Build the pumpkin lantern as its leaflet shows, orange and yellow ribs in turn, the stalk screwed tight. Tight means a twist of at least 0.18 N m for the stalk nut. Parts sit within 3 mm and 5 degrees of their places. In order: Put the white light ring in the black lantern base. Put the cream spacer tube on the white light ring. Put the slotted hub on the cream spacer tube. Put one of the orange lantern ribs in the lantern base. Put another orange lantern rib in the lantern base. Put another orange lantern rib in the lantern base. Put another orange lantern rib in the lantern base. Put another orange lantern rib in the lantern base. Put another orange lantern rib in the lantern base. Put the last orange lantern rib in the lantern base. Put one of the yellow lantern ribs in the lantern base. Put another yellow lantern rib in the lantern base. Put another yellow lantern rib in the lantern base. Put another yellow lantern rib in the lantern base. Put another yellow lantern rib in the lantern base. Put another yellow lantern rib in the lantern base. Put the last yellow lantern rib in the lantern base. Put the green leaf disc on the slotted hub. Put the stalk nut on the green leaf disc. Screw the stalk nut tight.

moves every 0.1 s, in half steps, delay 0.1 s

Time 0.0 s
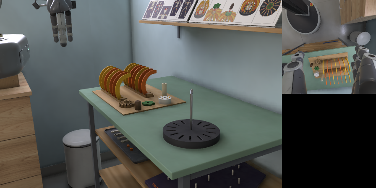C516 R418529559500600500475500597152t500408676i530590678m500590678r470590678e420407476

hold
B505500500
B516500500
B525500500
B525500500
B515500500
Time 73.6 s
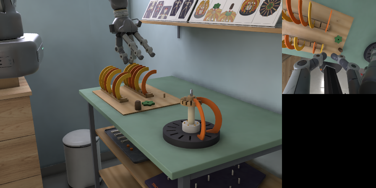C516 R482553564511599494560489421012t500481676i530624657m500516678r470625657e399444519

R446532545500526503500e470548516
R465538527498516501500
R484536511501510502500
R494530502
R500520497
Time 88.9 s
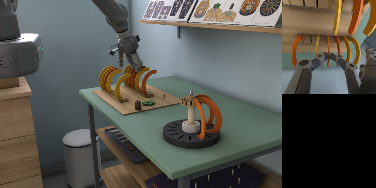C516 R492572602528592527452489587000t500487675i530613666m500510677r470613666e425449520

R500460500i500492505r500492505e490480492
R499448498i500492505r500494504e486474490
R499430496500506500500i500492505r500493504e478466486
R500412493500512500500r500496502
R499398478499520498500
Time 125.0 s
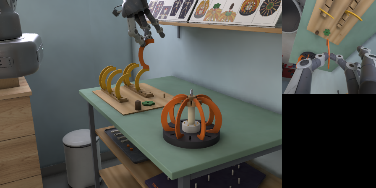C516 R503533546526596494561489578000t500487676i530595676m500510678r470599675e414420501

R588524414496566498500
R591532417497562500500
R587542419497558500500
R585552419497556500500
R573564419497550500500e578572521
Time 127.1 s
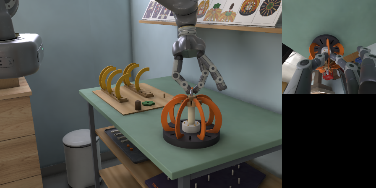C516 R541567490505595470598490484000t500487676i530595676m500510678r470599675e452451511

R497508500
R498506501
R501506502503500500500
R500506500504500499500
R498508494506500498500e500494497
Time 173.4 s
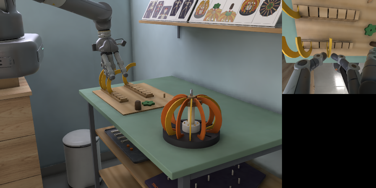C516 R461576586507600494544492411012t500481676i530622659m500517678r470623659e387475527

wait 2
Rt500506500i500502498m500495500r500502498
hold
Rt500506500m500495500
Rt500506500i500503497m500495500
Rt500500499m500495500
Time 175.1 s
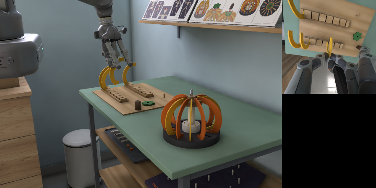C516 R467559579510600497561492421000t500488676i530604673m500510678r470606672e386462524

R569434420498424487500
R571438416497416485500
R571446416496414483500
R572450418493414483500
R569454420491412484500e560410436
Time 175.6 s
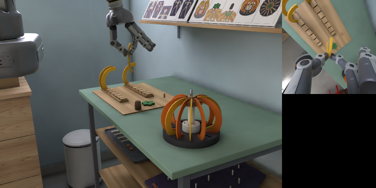C516 R486542557521597508597480485000t500488676i530604673m500510678r470603673e391435512

R568458423490412485500
R566464424488414486500
R566466427486416490500
R564468428485416493500
R564470431485418493500e576468442
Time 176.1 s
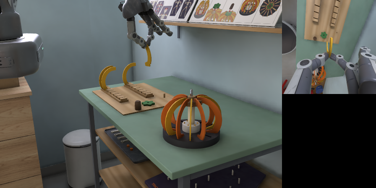C516 R505532536522596517572472563000t500488676i530603673m500510678r470603673e412412492

R564474431485420496500e568482455
R562478432484424499500
R565482432484426501500
R567486431485426503500
R568490430485428506500
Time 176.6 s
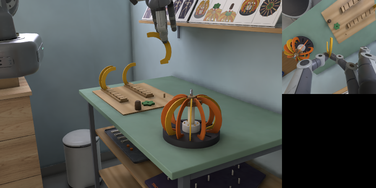C516 R522525517511598516508483598000t500488676i530603673m500510678r470603673e432407479

R572498428486428508500e577530495
R576510424487428509500
R576524424488428511500
R569548432489434512500
R559572444491442511500
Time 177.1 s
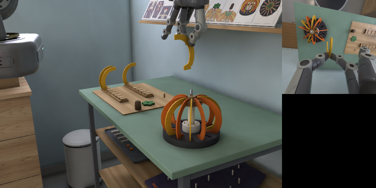C516 R542528497494600505443492582000t500488676i530603673m500510678r470603673e455416475

R544596462494454509500
R530612477496468508500e565574513
R515612487497484507500e551570518
R507602495498496504500e538560515
R503584500500500500500e525546512
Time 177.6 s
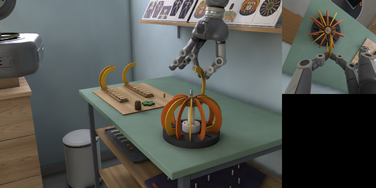C516 R550556488484599497421489561000t500488676i530603673m500510678r470603673e476436476

R498566501
R498544501
R500528500
R500516500
R500508500
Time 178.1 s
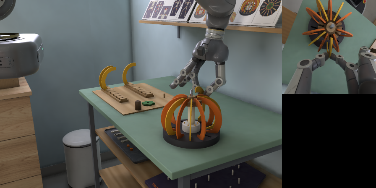C516 R550570488484599497421489561000t500488676i530603673m500510678r470603673e481445478

hold
hold
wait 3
R498502501500500503500
R500504503
R500506503
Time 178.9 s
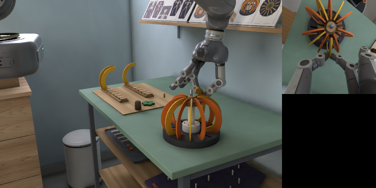C516 R550571488483598497422488561000t500488676i530603673m500510678r470603673e482446478

R501504502
R501504502
R500506500502500499500
R497508495505500497500
R494508492508500494500
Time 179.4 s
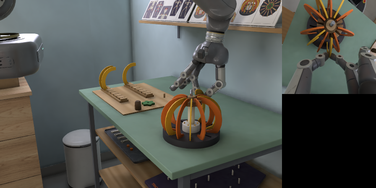C516 R550573489483599498421488561000t500488676i530603673m500510678r470603673e482446478

R493506490508500494500t500506498i500504497r500505497
R494506492507500495500
R497504495505500497500
hold
hold
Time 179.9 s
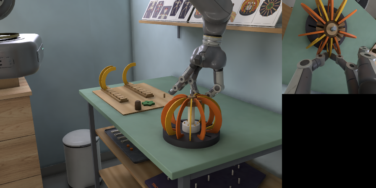C516 R549574487488599504421488560000t500488676i530602674m500510678r470607671e482443475

hold
Rt500503499i500503498m500495498
Rt500499500i500501500m500499500
Rt500498500m500501500
Rt500497500m500503500
Rt500496500m500504500
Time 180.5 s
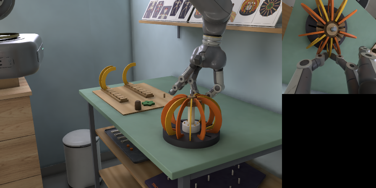C516 R549574487488599504421488560002t500486676i530601675m500511678r470608670e482443475

Rt500496500m500504500r500501499
Ri500505497r500504497
Ri500507495r500506496
hold
hold
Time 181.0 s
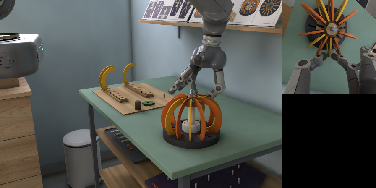C516 R549574487488599504421488560010t500482676i530606672m500516678r470608670e482443475

Ri500499501
Re508498487
Re513492466
Ri500506496r500504497e516492457
Ri500511492r500506495e516494457
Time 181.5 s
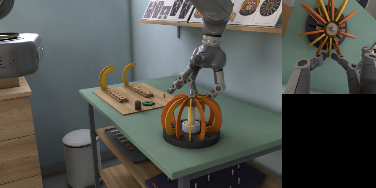C516 R549574487488599504421488560011t500482676i530607671m500516678r470613667e483442471

Ri500510492r500506495e516496457
Ri500507495r500506495e516498457
Rr500505496e516500457
Ri500509493r500505496e516502457
Ri500505496r500505496e516504457
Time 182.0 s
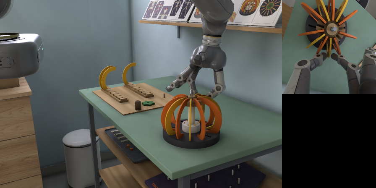C516 R549574487488599504421488560011t500482676i530616665m500516678r470617663e487441460

Ri500505495r500505495e516506457
Ri500504497r500504496e516508457
Ri500504496r500504496e515510458
Ri500504496e515514458
Ri500502498e513514456
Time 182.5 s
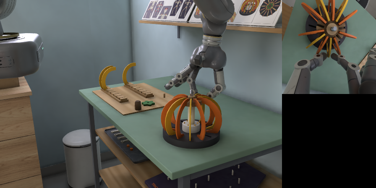C516 R549574487488599504421488560011t500482676i530623659m500516678r470620661e491442448

Re513516456
R500492500
R500482500
R498472504
R495470506
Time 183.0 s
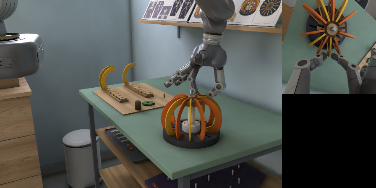C516 R549572487488599504421488560011t500482676i530625657m500516678r470620661e493444440

R482470523498510501500
R462474544498522501500e483472517
R440476564496536501500e476466529
R427478578496548501500e468460545
R419480586496560501500
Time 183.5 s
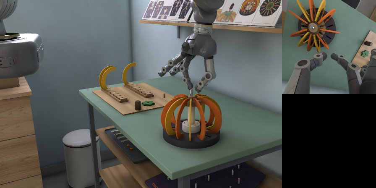C516 R541565496488599504432489572011t500482676i530625657m500516678r470620661e488437444

R414484590495568503500
R416486589495574503500
R417488587497578502500
R420488585501580502500
R423490581503580500500
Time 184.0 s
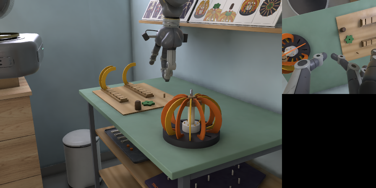C516 R519560521490599507491492599011t500482676i530625657m500516678r470620661e476426460

R426492576504580502500
R428492575507578503500
R431492573508578501500
R432494570508576501500
R433496569510572500500
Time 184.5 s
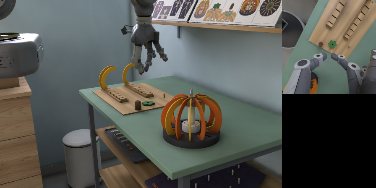C516 R499558543498599516563489577011t500482676i530625657m500516678r470620661e460419475

R438496565510568500500
R442496560510562500500
R449496556510558500500
R449498553510556500500
R449498553509554499500
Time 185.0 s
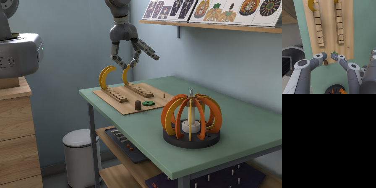C516 R483557560509597523596485523011t500482676i530625657m500516678r470620661e441417488

R449498556509552499500
R449498556509552499500e423514540
R449500556509552499500e429520538
R448502558509552499500e417528541
R443502565509554499500e401540547
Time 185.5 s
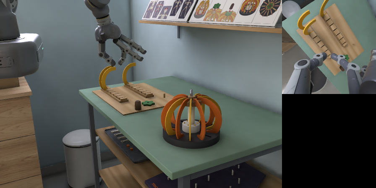C516 R469557575521595523595486472011t500482676i530625657m500516678r470620661e420420500

R437504571508558497500e392554549
R435506578508560497500
R434510580507556495500
R436512579507550495500
R444518573505542497500
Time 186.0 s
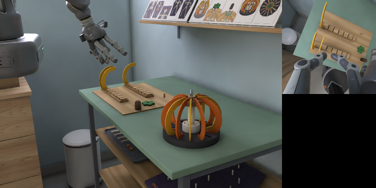C516 R453558595533593514566488426011t500482676i530625657m500516678r470620661e393437514

R459524560503532498500
R480534541503522498500
R494538526503514498500
R505532511
R510522503
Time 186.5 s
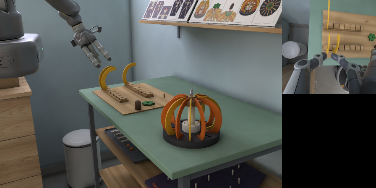C516 R443566610538592506541489410011t500482676i530625657m500516678r470620661e385458523

R507512500501500502500
R503506500
hold
R502500499
hold
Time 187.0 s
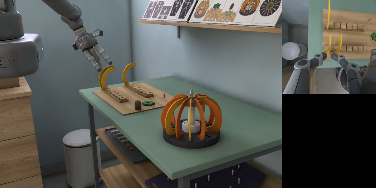C516 R444569611538592506541490409011t500482676i530625657m500516678r470620661e387461524

hold
hold
R506512498
R510522498
R513526498
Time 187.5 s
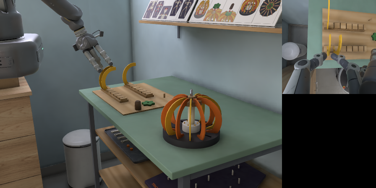C516 R445571610538592506541490409011t500482676i530625657m500516678r470620661e387461524

R510522500
R506518501
R504510502
R503504500
hold
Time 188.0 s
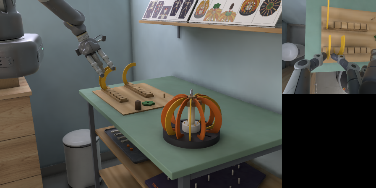C516 R448576611538592506541490409011t500482676i530625657m500516678r470620661e389465526

Rm500501500
hold
Rt500505500m500497501
Rt500506500m500496501
R500498500502500499500m500495500
Rt500506500m500494500
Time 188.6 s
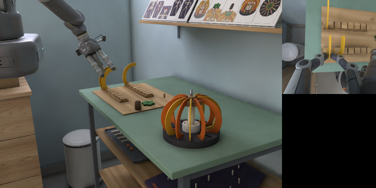C516 R448576610538592507541490409004t500486676i530625657m500513679r470620661e389465525

Rt500502499m500496498r500504496
Rt500504498i500497503m500493497r500502498
Rt500506496i500493506m500489494r500498502
Ri500493506m500490495r500494504
R500488500t500507497i500492506m500489496r500493505
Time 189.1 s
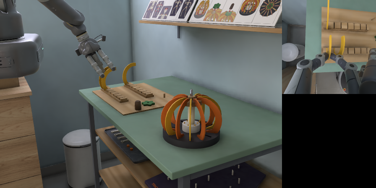C516 R448576611538592507541490409000t500488675i530620661m500510678r470618663e388464525

R500472500i500492506r500493505
R502458499i500492506m500490496r500492505
R502450496i500492505r500492505
R504434495500498500500i500492505r500493504
R505416489500494500500i500492505r500493504
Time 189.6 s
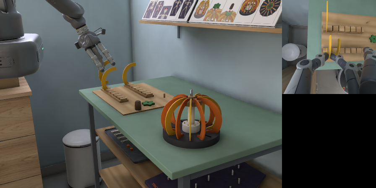C516 R448566610538592507541490409000t500488675i530608670m500510678r470606671e388459524

R513398476500490500500i500492505r500494503
R523388467499486498500
R531388457499484498500i500497501r500496502
R535394449499482498500
R541400440499480498500i500499500r500497501
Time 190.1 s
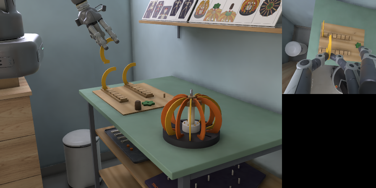C516 R453537602538592513552491415000t500488675i530599675m500510678r470598675e388437513

R546406433498480501500i500497501
R552414424498478501500i500496502r500498501
R556424419499476498500
R558432415499476498500
R558438413500476500500
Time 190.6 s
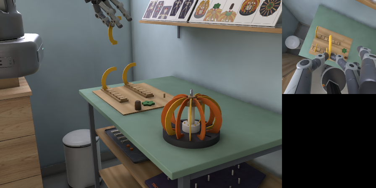C516 R467514582535591521569490429000t500488675i530595676m500510678r470595676e397412491

R562448410500476500500
R565456408499474498500
R565462408499474498500
R565470405500474500500
R565478405500472500500
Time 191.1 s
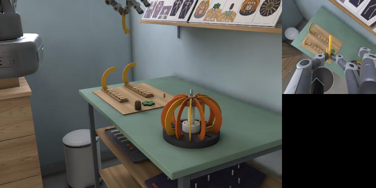C516 R484501557529591530585490448000t500488675i530595676m500510678r470595677e410398466

R567482404500472500500
R565488405500472500500
R565496405500472500500
R565502405500472500500
R565506408500474500500
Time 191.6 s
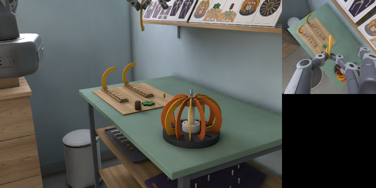C516 R502498531520590538596490473000t500488675i530595677m500510678r470595677e417394449

R565512408500474500500
R563516409500472500500
R565524408500470500500
R567528407500470500500e556518539
R568534406502470499500e569524539
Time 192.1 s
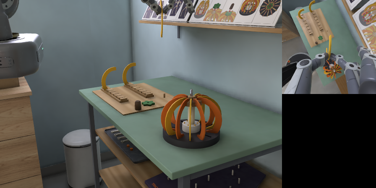C516 R519502505509590543600490499000t500488675i530595677m500510678r470595677e425396451

R567540407502472499500
R565548405500472500500
R564552406500472500500
R562558410502474499500
R560564414502476499500
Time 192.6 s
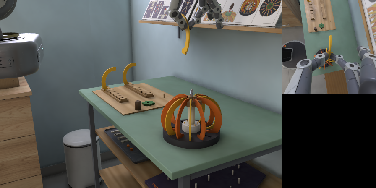C516 R537514480497589545596490526000t500488675i530595677m500510678r470595677e449405458

R558572415500476500500
R556576419500476500500e598572480
R550584426502478499500e590576476
R545590432502480499500
R539598441500482500500
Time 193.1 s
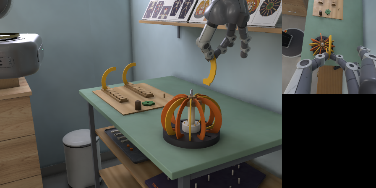C516 R551536458486589544588490547000t500488675i530595677m500510678r470595677e476424453

R532606451500484500500
R517606469499486498500
R502598489500488497500e537560496
R490576510500492497500
R480556524499496498500
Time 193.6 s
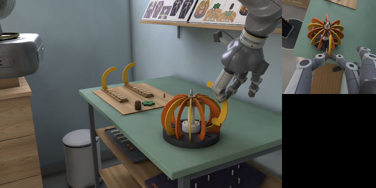C516 R556563448479588543580490559000t500488675i530595677m500510678r470595677e493445445

R478534525
R482520520
R490508510
hold
hold
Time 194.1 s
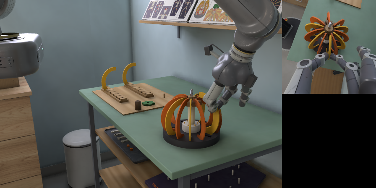C516 R552570453479588542579490560000t500488675i530595677m500510678r470595677e494447449

R500500500
hold
R500502503
R498502504
R497502502
hold
R500500500
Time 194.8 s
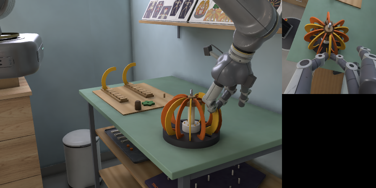C516 R552571454479588542579490560000t500488675i530595677m500510678r470595677e493447449

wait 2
R497504500502500499500
R496506498502500496500
R498506497
R499506498
R500508500
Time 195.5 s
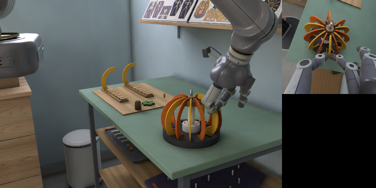C516 R551572453481588543579488560000t500488675i530595677m500510678r470595677e493447448

R500506500499500498500
R497506502495500496500
R495506506491500494500
R494506509491500494500
R494506509494500495500
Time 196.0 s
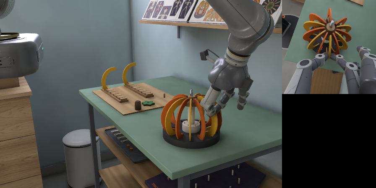C516 R551574454483590540579488561000t500488675i530595677m500510678r470595677e493446451

R498502504495500496500
hold
hold
hold
R498500501t500503499m500495498
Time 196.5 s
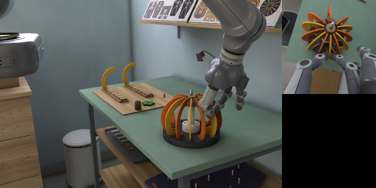C516 R550575455485592536578488561000t500488675i530595677m500510678r470595677e491444453

Rt500499500m500499500
Rt500498500m500501500
Rt500497500m500503500
Rt500496500m500504500
Rm500504500
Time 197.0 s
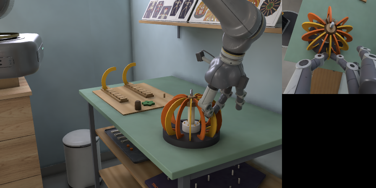C516 R550575455485592536578488561004t500485676i530595677m500513678r470595677e491444453

Rt500497500i500512493r500512493
Ri500517491m500502500r500517491
Ri500523486r500517490
Ri500516489r500516489
R502498499i500510492r500512491
